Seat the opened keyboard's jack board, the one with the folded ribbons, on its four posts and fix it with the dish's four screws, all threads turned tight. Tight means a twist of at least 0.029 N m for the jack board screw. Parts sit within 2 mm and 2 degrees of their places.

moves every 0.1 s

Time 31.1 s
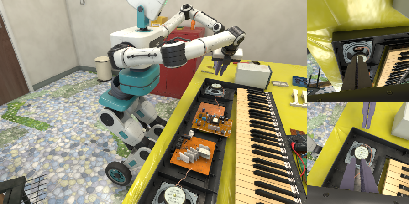C530 R589589491506583555599503484012e519542418 L598599525494585447596490473003e559522619

R507509519502495496500 L480496441489487510500e515506484
R503508510 L484497454491490508500e513506486
R501506505 L490498469494493506500e510508492
R500503502 L496498485
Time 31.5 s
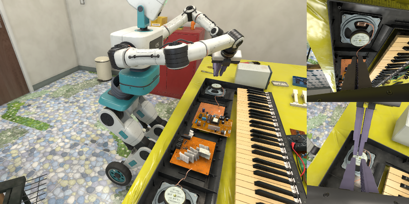C530 R590592497506582557599500489012e522544420 L591597505493577437599499488003e564524613

L499499495498499501500
hold
hold
R500501501
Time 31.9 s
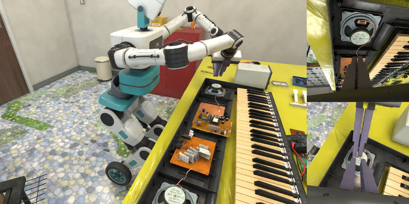C530 R590592497507582557599500489012e522544420 L590597504493576436599500489003e565525613

R500503503
R499505504
R498506505
R499506504
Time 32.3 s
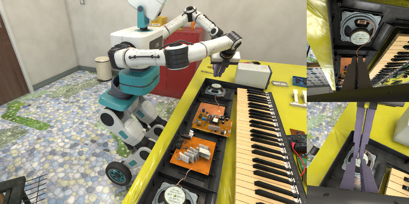C530 R590594499507582557599500489012e522545421 L590597504493576435599500489003e565525613

R500504503
R500503502
hold
R500501501
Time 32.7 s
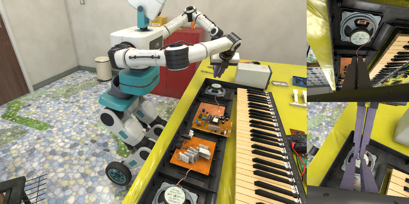C530 R590596500507582557599500489012e522546421 L590597504493576435599500489003e565525613

hold
hold
hold
R500500500500500500494
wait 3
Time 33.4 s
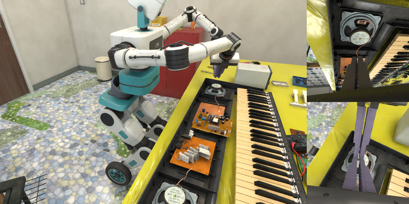C530 R590596500507582557599500489006e522546421 L590597504493576435599500489003e565525613

hold
hold
hold
hold
L500500500500500500506
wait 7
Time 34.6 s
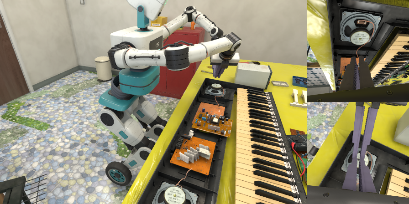C530 R590596500507582557599500489006e522546421 L590597504493576435599500489007e565525613

R500498498
R499496495
R497494488499498499500 L502500504501500500500
R495494478497495497500 L504500512502500500500
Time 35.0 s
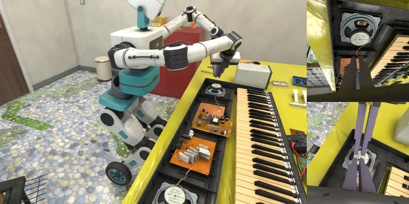C530 R589594496506583556600498491006e521545420 L591597505493577436599500489007e565525613

R490498462494490494500 L510501529504500499500
R486502447491486492500e480495479 L515501544507500499500
R484504440489483492500e478495479 L519500553509500499500
R484505439488482493500e478497481 L520501558510500499500
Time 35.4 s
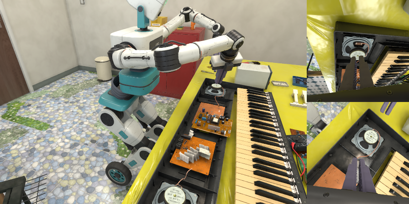C530 R584594476506588547599488510006e513544411 L597597522494582443599500489007e560526621

R484507438488482493500e479499482 L521502560511500499500
R483507438489481494500e478500483 L521501559511500499500
R483506437489481495500 L520501559511500499500
R484506437489481495500 L521502560511500499500
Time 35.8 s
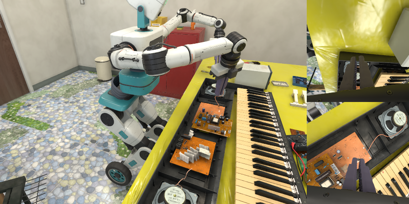C530 R576597445504595532588482543006e503544403 L606598551496590457599500489007e554529629

R484505438489480496500 L521501560511500499500
R484506438488480497500 L520501559511500499500
R484506438488480497500 L521501560511500499500
R484506438489480498500e482499492 L521501560511500498500
